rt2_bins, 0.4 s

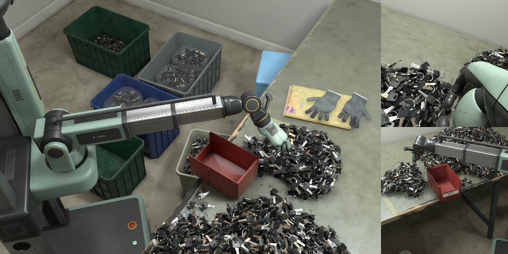R 854 -138 158, 20 7 -98, 45 -89 3, 7, tips 17 31 107, 18 62 108, 7 44 74, -10 40 66. Camera 366 -1131 1513, 10 65 -75, 98 -20 -5

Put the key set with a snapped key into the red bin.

0 53 125 134 150 125 75 242 128 130 127 128 126 128 128 128 128 128 128 128
